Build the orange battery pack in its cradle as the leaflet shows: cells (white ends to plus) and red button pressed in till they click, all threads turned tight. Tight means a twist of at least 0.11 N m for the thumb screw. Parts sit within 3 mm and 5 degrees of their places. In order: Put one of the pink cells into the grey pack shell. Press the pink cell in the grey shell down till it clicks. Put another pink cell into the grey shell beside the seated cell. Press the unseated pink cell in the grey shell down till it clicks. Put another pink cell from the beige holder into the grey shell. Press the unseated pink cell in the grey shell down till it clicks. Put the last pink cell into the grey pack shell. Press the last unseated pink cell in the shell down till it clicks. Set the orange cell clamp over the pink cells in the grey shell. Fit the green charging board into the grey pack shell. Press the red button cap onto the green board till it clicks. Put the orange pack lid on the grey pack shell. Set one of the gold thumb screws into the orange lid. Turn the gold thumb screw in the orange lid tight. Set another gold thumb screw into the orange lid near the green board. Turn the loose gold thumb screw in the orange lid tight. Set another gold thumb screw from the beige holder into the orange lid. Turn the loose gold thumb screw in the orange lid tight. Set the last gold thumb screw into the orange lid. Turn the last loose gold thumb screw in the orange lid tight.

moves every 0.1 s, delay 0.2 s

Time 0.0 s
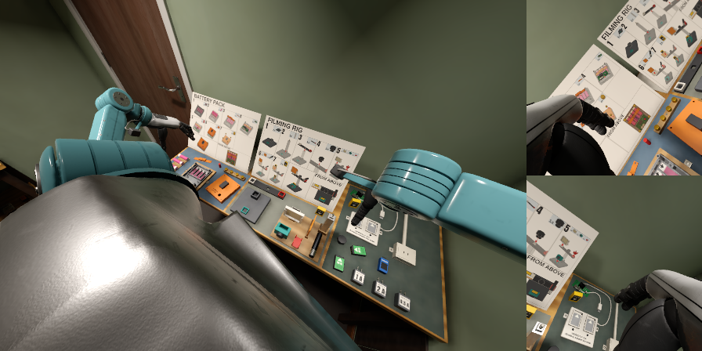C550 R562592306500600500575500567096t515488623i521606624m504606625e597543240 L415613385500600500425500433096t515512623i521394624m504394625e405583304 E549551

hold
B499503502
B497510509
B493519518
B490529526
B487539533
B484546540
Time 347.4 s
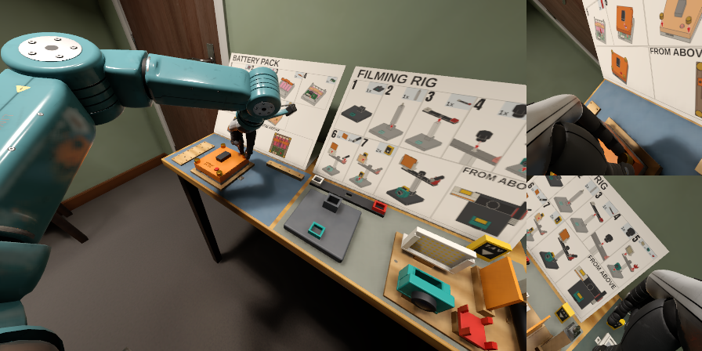C541 R606533269500600500540500592016t515525625i515569626m506543574e626527194 L484574364500600500565500424004t515468625i516440627m506456574e432516321 E524541

L500499500500541499500t503471487i505528486m500500497
L500499500500543500500t503472488m500500497e462505491
L500499500500543500500m500500497
L500499500500543500500m500500497
L500499500500543500500m500500497e471511490
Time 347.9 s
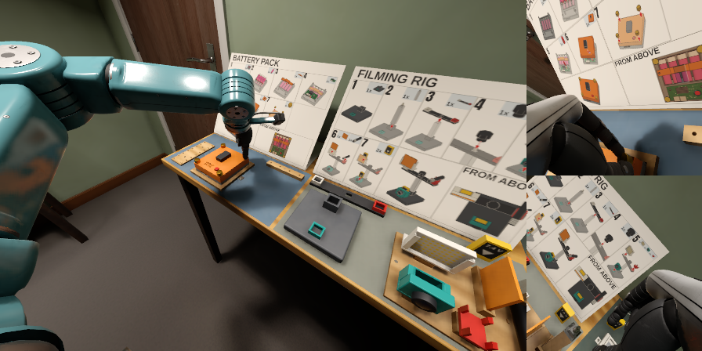C541 R606533269500600500540500592016t515525625i515569626m506543574e626527194 L484574364500600500515500401002t516466624i516442625m506456571e418518318 E524541

L501499500500541500500
L501499500500533499500m500500497
L500499500500525499500
L500499500500520500500m500500497
L501499500500519500500
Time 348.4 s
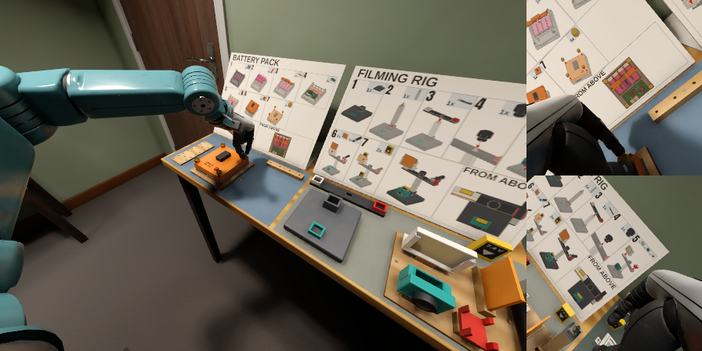C541 R606533269500600500540500592016t515525625i515569626m506543574e626526194 L484574364500600500446500416002t515466624i517442625m506456566e404523313 E524541

L501500500500519500500e499503500
L500499500500519500500m500499499
L500499500500519500500
L501500500500518500500
L501500500500512500500
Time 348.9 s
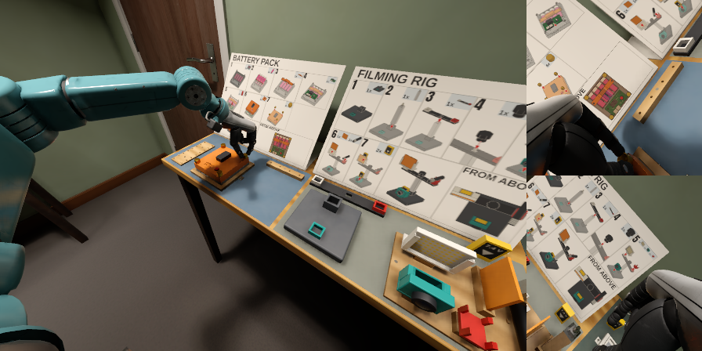C541 R606533269500600500540500592016t515525625i515569626m506543574e626527194 L484574364500600500420500440002t516466624i517442625m506456564e403526313 E524541

hold
hold
hold
L500499500500507500500
L500499499500514500500
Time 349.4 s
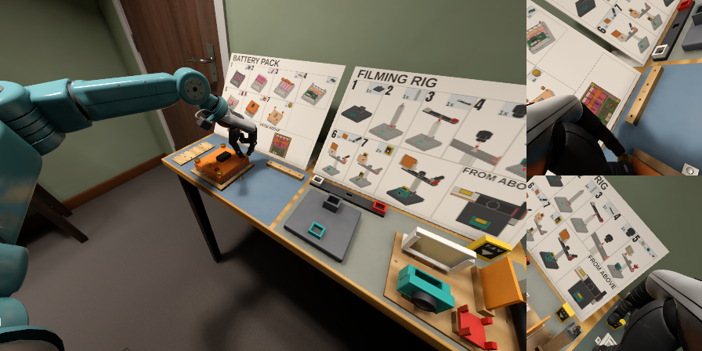C541 R606533269500600500540500592016t515525625i515569626m506543574e626527194 L484574364500600500411501455003t516466624i517442625m506455563e403528314 E524541

L501499499500517500500
L501499499500518500500e508502505
L501499500500518500500
L501499500500517501500
L500499499500511500500
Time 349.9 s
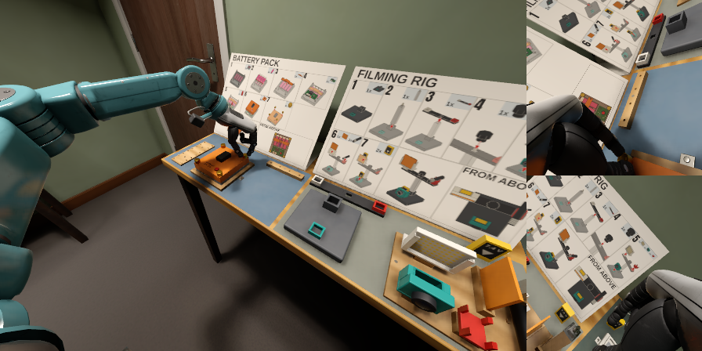C541 R606533269500600500540500592016t515525625i515569626m506543574e626527194 L484574364501600500404501473002t516466624i516442625m506455563e405529315 E524541

L500499499500504500500
hold
hold
L501499499500507500500
L501499499500514500500
